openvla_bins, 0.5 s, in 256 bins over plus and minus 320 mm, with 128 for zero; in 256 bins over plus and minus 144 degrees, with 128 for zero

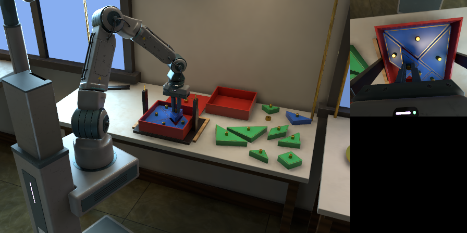R 5 -32 1727, -1 86 50, -93 -19 32, 13. Base. Camera 939, 0 -87 -50

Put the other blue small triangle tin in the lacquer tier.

128 130 129 128 128 128 0 128 128 128
